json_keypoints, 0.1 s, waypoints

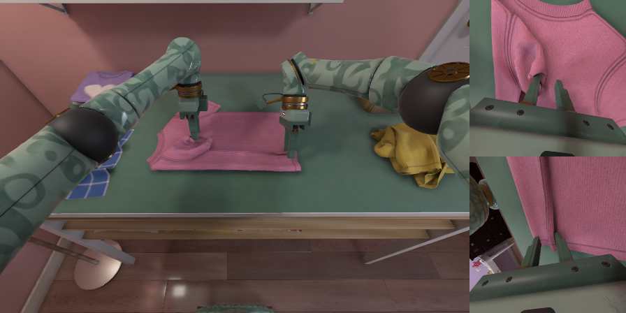R 535 -157 29, -54 0 -84, 84 1 -54, 29. L 614 121 29, -23 0 -97, 97 1 -23, 29. Base. Head 0 52. Camera 180 0 456, 62 0 -78, 0 -100 0
{"right": {"points": [599.6, -156.9, 129.6, 514.1, -157.4, 42.0, 555.2, -157.1, 15.5]}, "left": {"points": [640.8, 121.0, 145.7, 637.4, 121.3, 23.3, 589.7, 121.0, 34.4]}, "base": [0.0, 0.0, 0.000], "head": [-0.001, 0.902]}

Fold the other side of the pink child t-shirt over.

{"right": {"points": [599.0, -157.2, 145.1, 537.7, -157.8, 39.1, 584.2, -157.6, 23.5]}, "left": {"points": [663.3, 122.2, 150.6, 671.6, 122.5, 28.4, 623.0, 122.1, 35.0]}, "base": [0.2, 0.0, 0.000], "head": [0.008, 0.894]}
